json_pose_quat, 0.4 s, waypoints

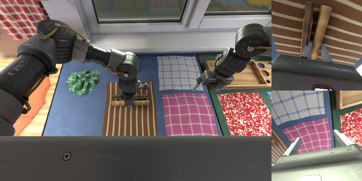R 430 -346 900, 0 0 -100, 0 -100 0, 110. L 402 29 801, 0 0 -100, -100 -2 0, 32. Base. Head 0 62. Camera 114 0 1475, 47 0 -88, 0 -100 0
{"right": {"position": [0.430, -0.346, 0.900], "rotation": [0.000, -1.000, 0.000, 0.000], "gripper": 0.110}, "left": {"position": [0.402, 0.029, 0.801], "rotation": [0.002, 0.714, -0.700, 0.000], "gripper": 0.032}, "base": [0.000, 0.000, 0.000], "head": [-0.001, 1.081]}

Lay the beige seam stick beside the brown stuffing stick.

{"left": {"position": [0.403, 0.030, 0.823]}, "head": [-0.004, 1.082]}
